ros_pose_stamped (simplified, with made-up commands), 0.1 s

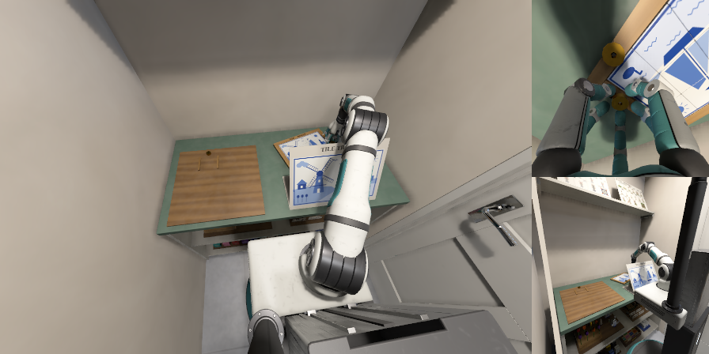R 698 -309 37, 0 0 -100, 100 4 0, 35, tips 0 -26 146, 24 -8 146, 15 21 146, -15 20 147, -24 -8 146. Base. Head -8 56. Camera 14 175 778, 55 -7 -83, -13 -99 0
pose: {position: {x: 0.6976, y: -0.3089, z: 0.0375}, orientation: {x: 0.693, y: 0.721, z: 0.000, w: 0.001}}
gripper: {position: 0.0352}
thumb: {thumb_x: 0.0000, thumb_y: -0.0256, thumb_z: 0.1463}
index: {index_x: 0.0239, index_y: -0.0081, index_z: 0.1464}
middle: {middle_x: 0.0150, middle_y: 0.0210, middle_z: 0.1462}
ring: {ring_x: -0.0150, ring_y: 0.0204, ring_z: 0.1465}
little: {little_x: -0.0244, little_y: -0.0078, little_z: 0.1465}
base: {forward: 0.0000, left: 0.0000, turn_left: 0.000}
head: {pan: -0.135, tilt: 0.977}

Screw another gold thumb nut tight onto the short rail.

pose: {position: {x: 0.6976, y: -0.3091, z: 0.0375}, orientation: {x: 0.516, y: 0.857, z: 0.000, w: 0.000}}
gripper: {position: 0.0353}
thumb: {thumb_x: 0.0000, thumb_y: -0.0260, thumb_z: 0.1463}
index: {index_x: 0.0244, index_y: -0.0085, index_z: 0.1466}
middle: {middle_x: 0.0149, middle_y: 0.0209, middle_z: 0.1463}
ring: {ring_x: -0.0151, ring_y: 0.0202, ring_z: 0.1467}
little: {little_x: -0.0243, little_y: -0.0077, little_z: 0.1465}
base: {forward: -0.0001, left: 0.0000, turn_left: 0.000}
head: {pan: -0.136, tilt: 0.977}
